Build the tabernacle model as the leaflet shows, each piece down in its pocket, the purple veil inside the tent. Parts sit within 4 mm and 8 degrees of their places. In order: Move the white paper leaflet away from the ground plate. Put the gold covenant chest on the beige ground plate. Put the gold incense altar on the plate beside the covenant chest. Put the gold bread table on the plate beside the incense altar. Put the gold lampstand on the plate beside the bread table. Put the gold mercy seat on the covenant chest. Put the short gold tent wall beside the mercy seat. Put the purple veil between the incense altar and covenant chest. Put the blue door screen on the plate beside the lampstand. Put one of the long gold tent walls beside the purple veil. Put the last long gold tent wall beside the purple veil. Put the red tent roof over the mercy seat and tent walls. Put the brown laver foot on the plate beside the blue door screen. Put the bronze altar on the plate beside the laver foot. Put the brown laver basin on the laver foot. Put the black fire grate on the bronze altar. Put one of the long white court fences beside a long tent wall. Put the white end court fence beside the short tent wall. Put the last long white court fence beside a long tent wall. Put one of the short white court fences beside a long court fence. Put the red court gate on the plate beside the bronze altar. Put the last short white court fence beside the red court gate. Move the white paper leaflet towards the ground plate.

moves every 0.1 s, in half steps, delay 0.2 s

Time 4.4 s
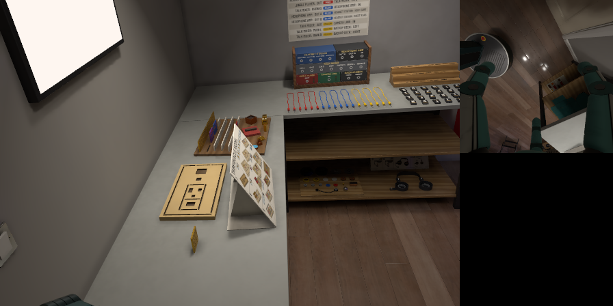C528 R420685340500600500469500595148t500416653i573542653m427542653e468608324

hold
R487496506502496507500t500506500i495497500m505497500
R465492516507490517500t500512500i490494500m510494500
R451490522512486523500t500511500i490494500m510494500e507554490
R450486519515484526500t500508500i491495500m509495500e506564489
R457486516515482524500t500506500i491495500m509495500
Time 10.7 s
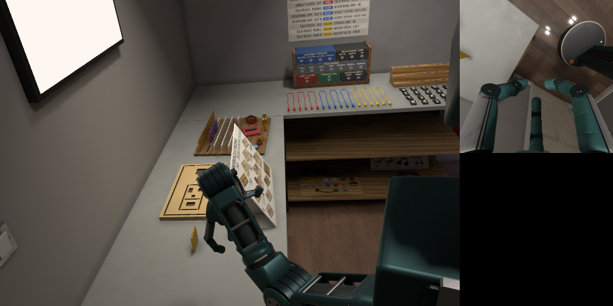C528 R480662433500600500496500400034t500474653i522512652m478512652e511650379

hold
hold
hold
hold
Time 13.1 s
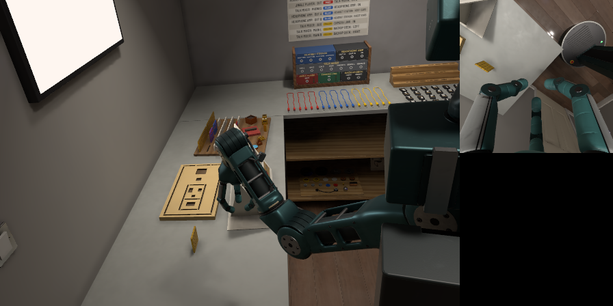C528 R486662475500600500507500400034t500474653i522512652m478512652e523650425

B572502518
B573502518
B573502518
R500500500 B574502519
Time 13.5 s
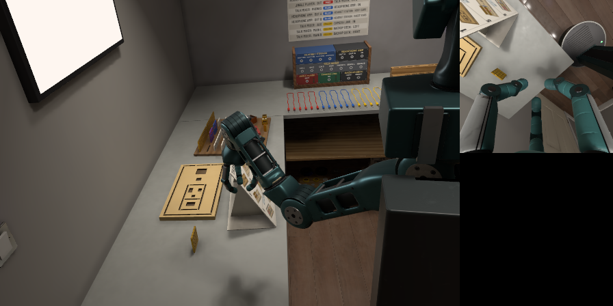C528 R488662499500600500513500401034t500474653i522512652m478512652e528650452

B575502519
B575501518
B574501518
B573502520
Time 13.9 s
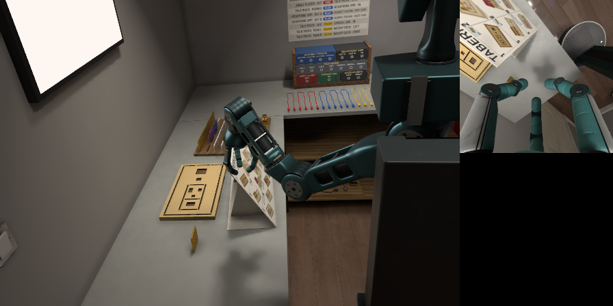C528 R488662525500600500519500402034t500474653i522512652m478512652e531650480

B572502520
R497500496 B570501518
R500500498 B568501517
B566501518
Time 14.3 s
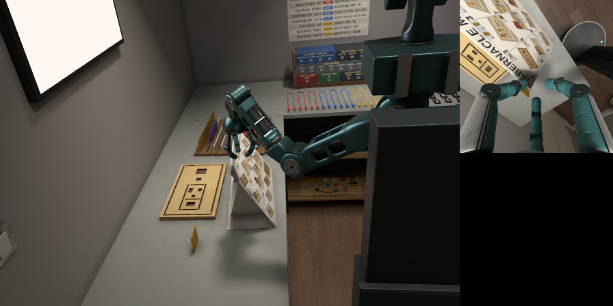C528 R487662551500600500524500403034t500474653i522512652m478512652e532650508

B563501517
B559501516
B556501515
B552501514
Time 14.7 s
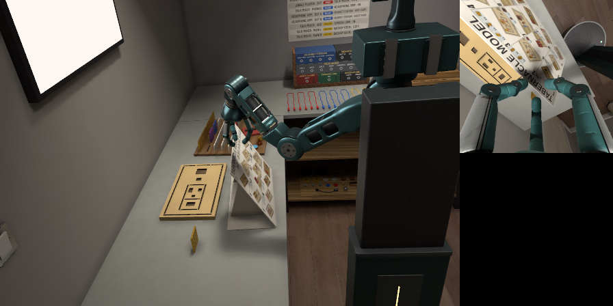C528 R485662574500600500529500404034t500474653i522512652m478512652e533650534

B549501513
B544501511
B540501510
B535501508
